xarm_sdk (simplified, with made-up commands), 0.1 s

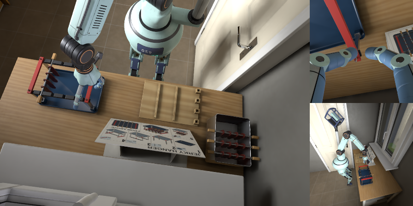R 405 -214 222, 7 -2 -100, 74 67 4, 79, tips 0 -16 147, 13 8 147, -97 56 127. Base. Camera 689 14 993, -32 6 -95, -14 99 10
arm.set_servo_cartesian([404.6, -214.2, 222.1, 177.7, 3.7, 132.2])
arm.set_gripper_position(473)
arm.move_thumb(0.0, -15.6, 146.7)
arm.move_index(13.2, 7.8, 147.2)
arm.move_middle(-97.0, 55.8, 127.3)
base.move(0.0, 0.0, 0.0)

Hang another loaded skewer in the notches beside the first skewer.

arm.set_servo_cartesian([411.0, -160.6, 224.8, 177.4, 3.3, 126.1])
arm.move_thumb(0.0, -16.2, 146.7)
arm.move_index(13.3, 7.8, 147.2)
arm.move_middle(-97.9, 56.3, 126.3)
base.move(0.2, 0.0, 0.0)
